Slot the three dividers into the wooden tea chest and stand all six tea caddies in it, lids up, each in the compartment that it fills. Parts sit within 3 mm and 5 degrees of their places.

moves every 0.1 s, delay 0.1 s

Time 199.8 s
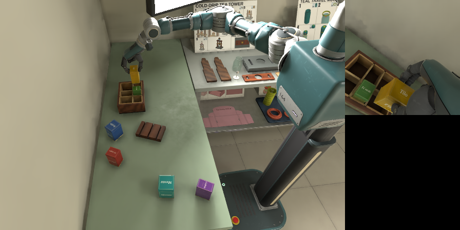C548 R454651469500600499401499487035t515523624i523573625m506573625r490542557l478541551e559600491

R503505499499501501500
R502504499
R502504500
R501505499
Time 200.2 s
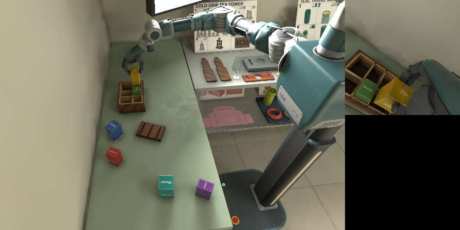C548 R455653469499600498401498488035t515523624i523573625m506573625r490542557l478541551e560600492

R501505499
R501505499
R502504499
R502504499
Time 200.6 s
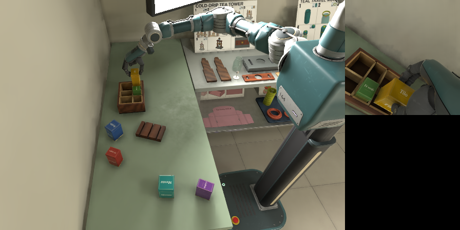C548 R455656469499600498401498488035t515523624i523573625m506573625r490542557l478541551e560601491

R502504499
R501505499
R501505499
R501505499
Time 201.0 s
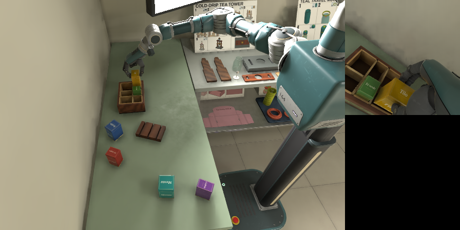C548 R455658469499600498401498488035t515523624i523573625m506573625r490542557l478541551e560601491

R502504498
R502504498
R502504499
R501505499
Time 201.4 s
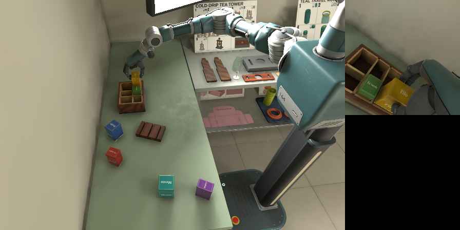C548 R455660469499600498401498488035t515523624i523573625m506573625r490542557l478541551e560602491

R501505499
R501504498
R501504499
R502504499
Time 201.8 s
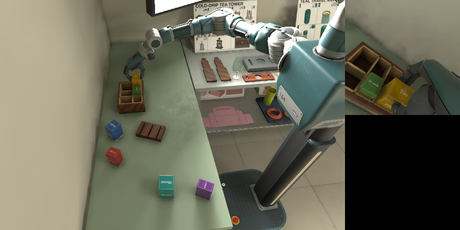C548 R455663469499600498401498488035t515523624i523573625m506573625r490542557l478541551e559603491

R502505499
R501504499
R501504499
R501504499
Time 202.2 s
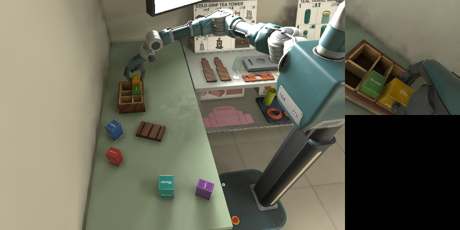C548 R455665469499600498401498488035t515523624i523573625m506573625r490542557l478541551e559603491

R502505499
R502505499
R502505499
R501504499
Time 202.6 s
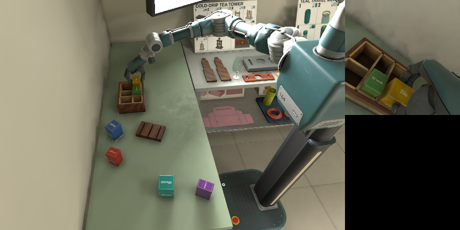C548 R455667469499600498401498488035t515523624i523573625m506573625r490542557l478541551e559604490

R501504499
R501504499
R502504499
R502505499
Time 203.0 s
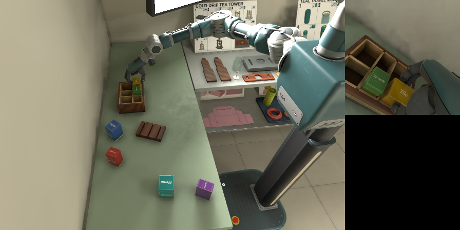C548 R455670469499600498401498488035t515523624i523573625m506573625r490542557l478541551e559605490

R502505499
hold
R501499499
Rt502514497i500492498m499493499r500501499l500501500
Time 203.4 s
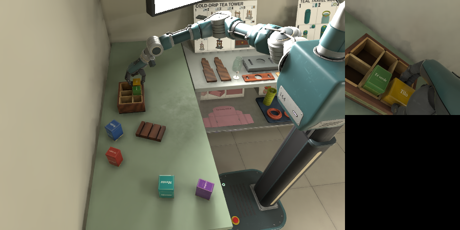C548 R455671469498600498401498488035t515523624i523573625m506573625r490542557l478541551e559605490

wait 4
Rt501510498i499495499m500495499
Rt500502500i500499500m500499500
Rt500499500i500501500m500501500
Rt500499500i500501500m500502500
Rt500498500i500502500m500502500
Rt500498500i500503500m500503500
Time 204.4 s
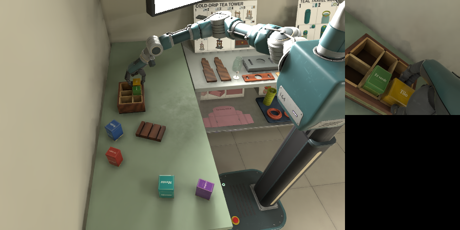C548 R455671469499600498401498488040t515520624i524575625m506576625r490543556l478542551e559605490

Rt500497500i500503500m500503500
Rt500496500r500499502l500499501
Rr501497503l500500503
Rt500497500r500498506l500499504
R501496499r500499504
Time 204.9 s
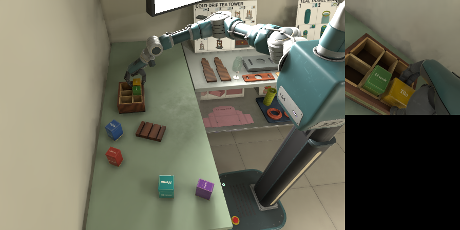C548 R455671469499600498401498488046t515517624i524578625m506578625r490541558l478541553e559605490

R501488499m501500500r500500503l501498505
R501477496500499500500t500496500i500504500m501504500r500500502
R500465489501497500500t500495500i500505500m500505500r500500502
R499461477502493501500m500504500r500500502l501500502
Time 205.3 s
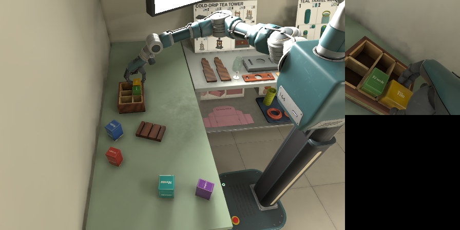C548 R455665468499600498401499487051t515514624i524580625m506580625r490540563l478539558e559603491

R497469461504488501500r500500502
R495483447505485501500r500500502
R494495441506483501500r500500502
R495502439506483502500e476505483
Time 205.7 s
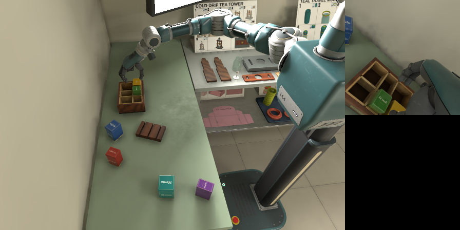C548 R453654451497600504405498470057t515511624i524583625m506583625r490540565l479539560e553604487

R495504440505483502500
R496504440505482503500
R496504440505482503500
R496504439505482503500
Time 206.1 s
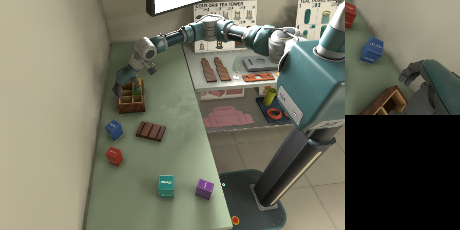C548 R451656427492599511415499447057t515511624i524583625m506583625r490540566l479539560e543606478

R495504440505483504500
R495505440504483504500e476505471
R496505440504482505500
R496504440504482505500
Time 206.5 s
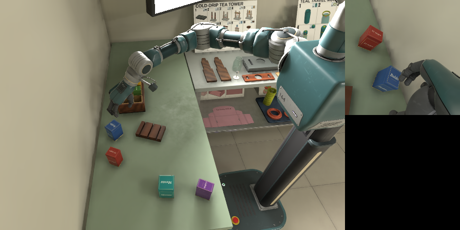C548 R448658405485598514429499430057t515511624i524583625m506583625r490540566l479539560e535609469

R496504441504483505500
R496504442503483505500
R497504445502484505500
R498504452502485505500
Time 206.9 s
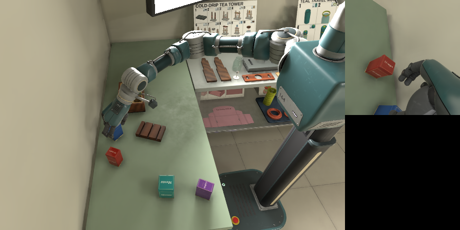C548 R446660381474596515449500414057t515511624i524583625m506583625r490540566l479539560e526611454

R499503463502489504500e490500474
R499502475501493503500
R500500488
hold
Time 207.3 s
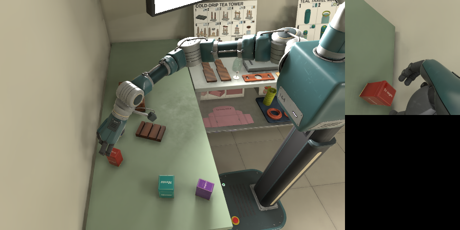C548 R444662364467593512465500406057t515511624i524583625m506583625r490540566l479539560e521612442

hold
R501507500
R500516500
R500521500
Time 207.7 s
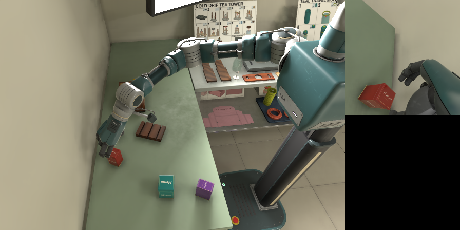C548 R444662364466593512464499407057t515511624i524583625m506583625r490540566l479539560e522612442

R501521500
R501519500500499500500
R502517500t500503500i500497500m500497500
R501510499500500500500t500509500i500491500m500492500
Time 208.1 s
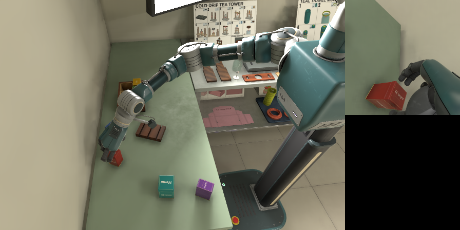C548 R443672364467594512465499406057t515511624i524583625m506583625r490540566l479539560e523617440

R502504499t500512500i500488500m500488500
Rt500501500i500499500m500499500
Rt501505500i500499500m500498499r500500499l500500499
Rt501510499i499496500m500497499r500500497l500500497
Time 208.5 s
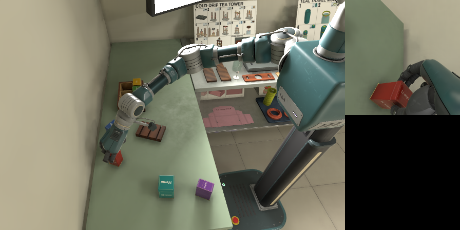C548 R444674364467594512465499406039t515519624i524573625m506574625r490540566l479539560e523618440

Rt501519497i499490499m500491498
Rt501515497r500500497
Rt501516496i499491498m500491498r500500497l501501498
Ri499491498l501501498
Rr500500497l501501498
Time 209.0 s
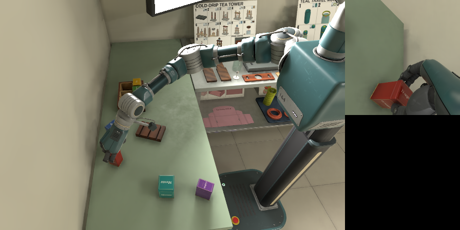C548 R444674364467594512465499406035t515522624i523573625m507573625r490540561l479540555e523618440

Rr500500497l500500498
hold
R501498499r500501497l500500498
R501491500
R501480500500501500500
R502465504500503500500r499501499l500501499
